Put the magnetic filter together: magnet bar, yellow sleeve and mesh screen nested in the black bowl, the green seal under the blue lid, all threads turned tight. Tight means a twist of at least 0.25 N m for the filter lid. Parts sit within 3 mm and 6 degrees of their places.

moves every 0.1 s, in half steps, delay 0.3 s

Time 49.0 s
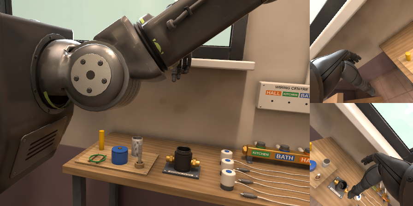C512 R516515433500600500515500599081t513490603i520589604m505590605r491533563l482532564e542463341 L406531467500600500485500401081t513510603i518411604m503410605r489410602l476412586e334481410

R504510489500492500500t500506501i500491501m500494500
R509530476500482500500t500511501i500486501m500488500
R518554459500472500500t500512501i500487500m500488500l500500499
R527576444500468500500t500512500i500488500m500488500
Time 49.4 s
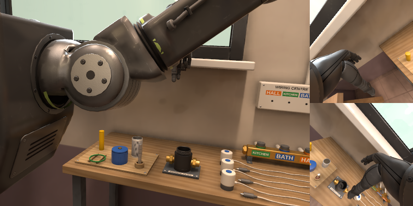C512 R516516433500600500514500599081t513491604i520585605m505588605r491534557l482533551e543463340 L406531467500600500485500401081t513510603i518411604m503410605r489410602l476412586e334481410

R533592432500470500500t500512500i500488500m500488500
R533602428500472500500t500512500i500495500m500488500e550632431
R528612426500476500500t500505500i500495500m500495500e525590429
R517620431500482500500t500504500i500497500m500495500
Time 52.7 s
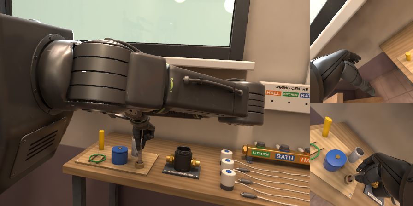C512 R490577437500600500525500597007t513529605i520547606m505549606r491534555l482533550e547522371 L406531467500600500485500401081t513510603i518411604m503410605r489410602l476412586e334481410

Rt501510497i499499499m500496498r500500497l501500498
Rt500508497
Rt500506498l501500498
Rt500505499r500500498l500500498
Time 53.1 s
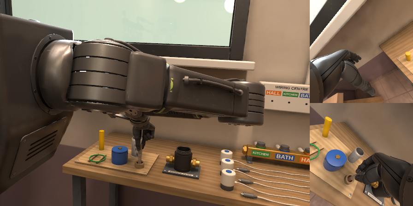C512 R490577437500600500525500597005t513530605i520545605m505549606r491534554l482533549e547522371 L406531467500600500485500401081t513510603i518411604m503410605r489410602l476412586e334481410

Rl500500498
Rr500501498
hold
R501498497
hold
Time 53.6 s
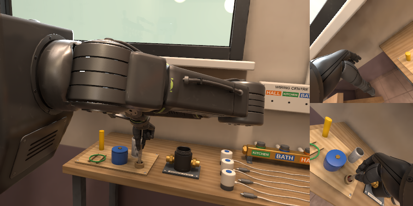C512 R490576437500600500525500597005t513530605i520545605m505549606r492534551l482533546e547522371 L406531467500600500485500401081t513510603i518411604m503410605r489410602l476412586e334481410

hold
hold
R498478496e500482504
R499454498e502460508
R504424498e508438503
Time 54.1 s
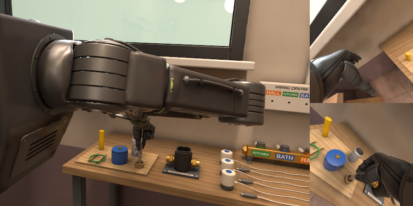C512 R490576437500600500525500597005t513530605i520545605m505549606r492535550l482533546e547522371 L406531467500600500485500401081t513510603i518411604m503410605r489410602l476412586e334481410

R511404499e510422498
R529392500t499507498m500495498l500501499e515410480 Le501502502
R550390499e519406460
R581406500t499508497i500498499m499494497r500501499l500501499e525422436
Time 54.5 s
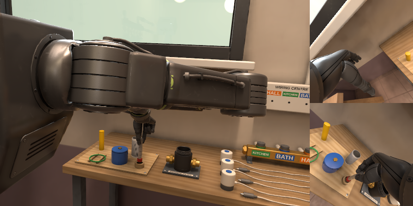C512 R491567437500600500525500597005t513530605i520545605m505549606r492535550l482533546e548515372 L406531467500600500485500401081t513510603i518411604m503410605r489410602l476412586e334481410

R604428501r500501498l500501499
R622458501500502500500
R629482503l500500499
R622502503
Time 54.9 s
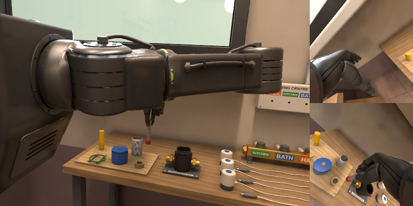C512 R501552437500600500525500597004t513531604i520545605m505549606r492535549l482534545e552502363 L406531467500600500485500401081t513510603i518411604m503410605r489410602l476412586e334482410

R606516502
R577526500
R550530499
R525524497
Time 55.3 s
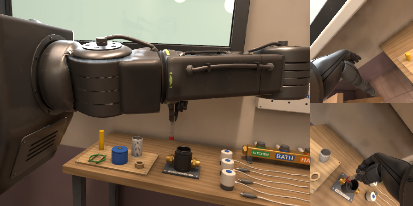C512 R521551438500600500525500597004t513531604i520544605m504549606r492536548l482534544e556504351 L406531467500600500485500401081t513510603i518411604m503410605r489410602l476412586e334482410

R510514498
R504506498
hold
hold
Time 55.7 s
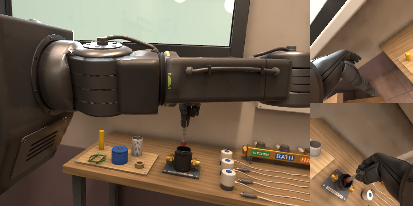C512 R527555438500600500525500597004t513531604i520544605m504549606r492536548l482534544e557506347 L406531467500600500485500401081t513510603i518411604m503410605r489410602l476412586e334482410

hold
R498500495504500498500
R497504493506500495500
R497522493506500495500
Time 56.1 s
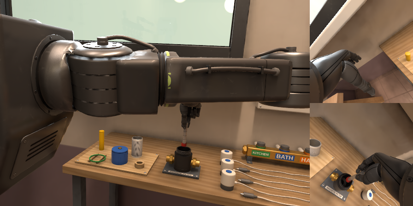C512 R528556438500600500525500597004t513531604i520544605m504549606r492536548l482534544e557506347 L406531467500600500485500401081t513510603i518411604m503410605r489410602l476412586e334482410

R498540495
R498558496
R498566496
R499564498
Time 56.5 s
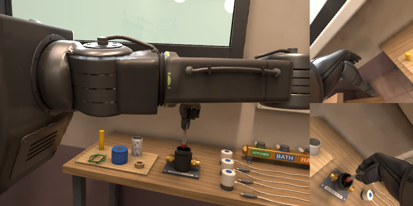C512 R527558437502600503525496597004t513531604i520544605m504549606r492536548l482534544e557507347 L406531467500600500485500401081t513510603i518411604m503410605r489410602l476412586e334482410

R499558498
R498548496
R497536497
hold
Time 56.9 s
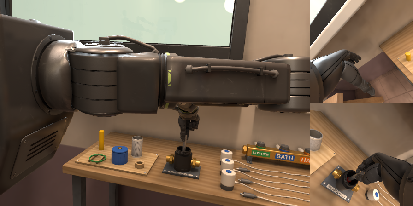C512 R528569437503600503525496597004t513531604i520544605m504549606r492536548l482534544e557509348 L406531467500600500485500401081t513510603i518411604m503410605r489410602l476412586e334482410

R497508499
R499502498
Rt498507498i500499500m500493497
hold
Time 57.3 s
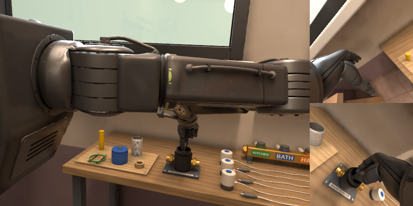C512 R527574437502600503525496597004t513531604i520544605m504549606r492536548l482534544e556511349 L406531467500600500485500401081t513510603i518411604m503410605r489410602l476412586e334482410

hold
R499498498t499504499i499500500m500496499
R499496498t501500500i500501500m500499500
R499494498t500499500m500501500
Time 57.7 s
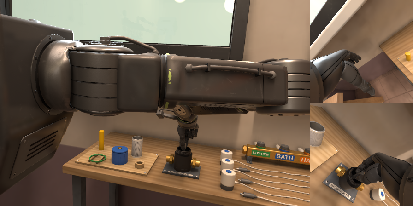C512 R527574437502600503525496597004t512531604i520544605m504549606r492536548l482534544e556511349 L406531467500600500485500401081t513510603i518411604m503410605r489410602l476412586e334482410

R499492498t500498500i500502500m500502500
R499480498t500498500i500503500
R496466500t500498500i500503500m500503500
R481452507t500492500i500511500m500508499r500499502l500499502
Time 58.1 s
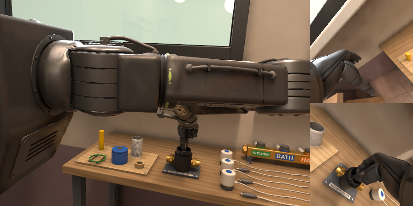C512 R527573437502600503525496597007t512529605i520545605m504551606r492536548l482534544e556510349 L406531467500600500485500401081t513510603i518411604m503410605r489410602l476412586e334482410

R460446514t500487500i500515500m500512499r500498503l501498503
R427458529500496500500t500486499i500516500m500513499r500498503e485484559
R397474540498492501500t500491500m501508500r500498503l501499502e475482590
R376490550498490501500i500505500r500500502
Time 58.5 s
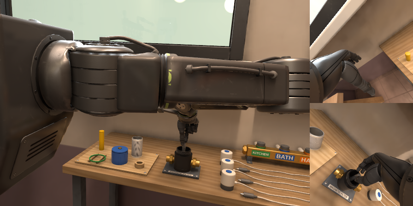C512 R525567438502600503525496597024t512521605i520556605m505559605r492534550l482533546e556509349 L406531467500600500485500401081t513510603i518411604m503410605r489410602l476412586e334482410

R366496553498490501500r500500502l500500501
R362498554498488501500l500500501
R361498553498488501500r500500502l500500501e434498620
R361498553499488503500l500500501e425496616
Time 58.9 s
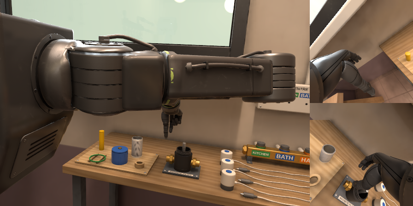C512 R508564445502600502521497598042t512512605i520566605m505566605r492533553l482532548e552507365 L406531467500600500485500401081t513510603i518411604m503410605r489410602l476412586e334481410

R362498554499488503500l500500501e418496610
R362498554499488503500r500501501e412496602
R362498554499488503500l500501501
R364498553501488502500
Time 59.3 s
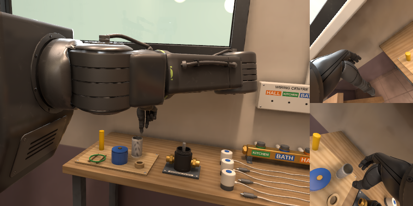C512 R486564454501600501515499599042t512512605i520566605m505566605r492533555l482532549e541506383 L406531467500600500485500401081t513510603i518411604m503410605r489410602l476412586e334481410

R366498553501490502500
R378504547500492500500
R395512539500494500500e407510556
R427524527
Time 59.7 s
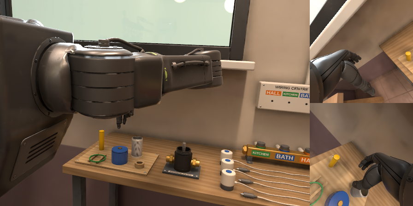C512 R464564463500600500508500600042t512512605i520566605m505566605r492534556l482533550e525507398 L406531467500600500485500401081t513510603i518411604m503410605r489410602l476412586e334482410

R457534516
R483530506
hold
R502506499501500502500
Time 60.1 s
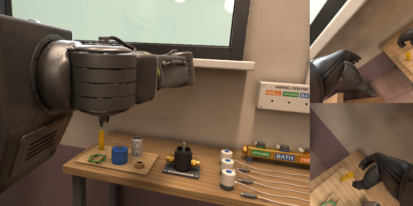C512 R450567469501600499506501600042t512512605i520566605m505566605r492534556l482533550e512509405 L406531467500600500485500401081t513510603i518411604m503410605r489410602l476412586e334481410

R501500497
hold
hold
hold
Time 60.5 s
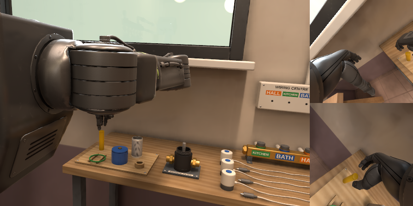C512 R449570469500600500506500600042t512512605i520566605m505566605r492534556l482533550e512510406 L406531467500600500485500401081t513510603i518411604m503410605r489410602l476412586e334481410

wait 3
R504518498t500505500i500495500m500495500
R504538498
R504548498t500506500i500495500m500495500
R503544497t500505500i500496500m500495500
R501530497t500505500i500496500m500495500
R501514497502498499500t500505500i500496500m500495500
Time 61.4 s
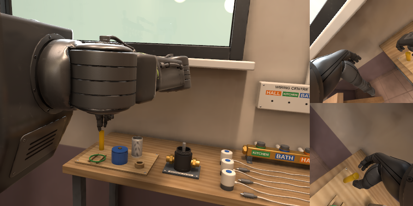C512 R450573469500600500506500600034t512516605i520562605m505562605r492534556l482533550e512513406 L406531467500600500485500401081t513510603i518411604m503410605r489410602l476412586e334481410

Rt500506500i500496500m500495500
R501500497t500506500i500496500m500495500
Rt500506500i500496500m500495500
Rt500506499i500495500m500495500
